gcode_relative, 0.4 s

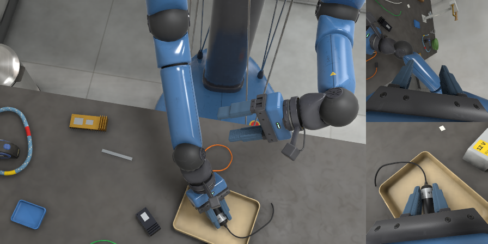R 580 -14 26, 51 43 -74, 65 -76 0, 27. L 433 -30 332, 7 -89 -45, -38 -44 81, 60. Base. Camera 789 -101 1240, -36 -3 -93, -9 100 0

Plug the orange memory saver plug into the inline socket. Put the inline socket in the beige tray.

T1 G91 G1 X-0.3 Y-0.7 Z2.5 A0.2 B0.1 C0.0 S46.7
